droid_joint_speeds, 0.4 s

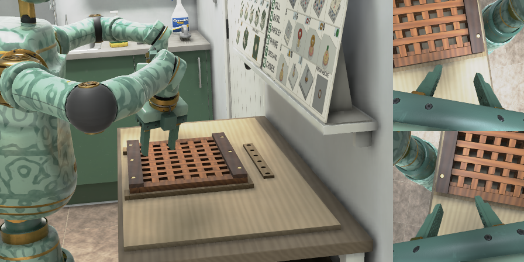R joints 95 64 -85 127 133 -94 -22, 369 -196 142, -13 33 -94, 93 38 1, 60. L joints 104 66 -95 121 137 -93 -32, 386 229 142, -14 -32 -94, -92 39 0, 60. Torso joints 304. Base. Camera 300 -1679 606, 10 95 -28, 99 -12 -5

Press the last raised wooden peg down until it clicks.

[-0.01, 0.06, 0.02, -0.15, 0.08, -0.08, -0.17, 0.45, 0.00, 0.00, 0.00, 0.00, 0.00, 0.00, 0.00, 0.45, 0.000, 0.000, 0.000, 0.000]
